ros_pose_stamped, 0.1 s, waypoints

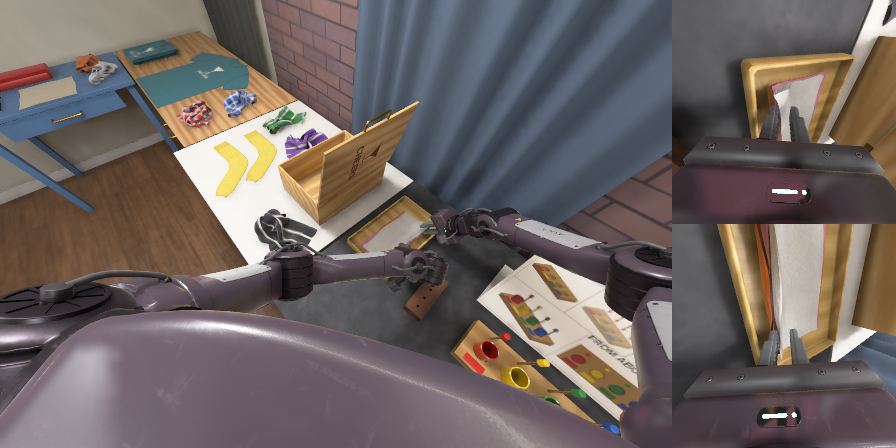R 638 -195 46, 33 47 -82, 47 67 57, 16. L 490 -89 46, 47 36 -81, 48 67 57, 16. Base. Camera 126 16 753, 53 14 -84, 25 -97 0
right_pose: {position: {x: 0.6380, y: -0.1953, z: 0.0463}, orientation: {x: 0.290, y: 0.909, z: 0.287, w: 0.090}}
right_gripper: {position: 0.0160}
left_pose: {position: {x: 0.4898, y: -0.0894, z: 0.0456}, orientation: {x: 0.314, y: 0.897, z: 0.260, w: 0.170}}
left_gripper: {position: 0.0160}
base: {forward: 0.0000, left: 0.0000, turn_left: 0.000}

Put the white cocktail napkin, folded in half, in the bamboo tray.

right_pose: {position: {x: 0.6309, y: -0.2061, z: 0.0559}, orientation: {x: 0.292, y: 0.910, z: 0.281, w: 0.088}}
left_pose: {position: {x: 0.4885, y: -0.0932, z: 0.0474}, orientation: {x: 0.313, y: 0.899, z: 0.256, w: 0.171}}
base: {forward: -0.0003, left: 0.0001, turn_left: 0.000}
